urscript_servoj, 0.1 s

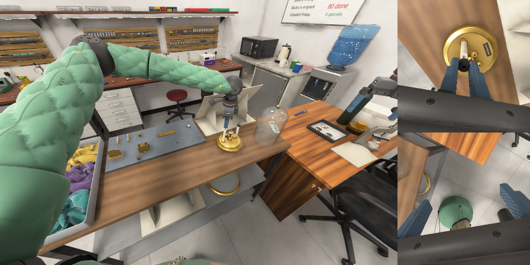R joints 99 85 -82 108 -85 105 -132, 618 -624 322, 1 0 -100, -40 -91 0, 110. L joints 105 17 -108 100 -79 74 -19, 717 -107 163, 0 0 -100, 99 -16 0, 18. Torso joints 685. Base. Head 4 41. Camera 147 -1 602, 75 5 -66, 7 -100 -1
servoj([1.7213, 1.4866, -1.4331, 1.8886, -1.4768, 1.8286, -2.3113]) # right
rq_move(0) # right
servoj([1.8260, 0.2967, -1.8884, 1.7532, -1.3760, 1.2860, -0.3383]) # left
rq_move(214) # left
set_torso([0.685])
set_base([0.000, 0.000, 0.0000])
set_head([0.0681, 0.7150])

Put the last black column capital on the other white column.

servoj([1.8189, 0.2968, -1.8926, 1.7533, -1.3835, 1.2807, -0.3370]) # left
rq_move(233) # left
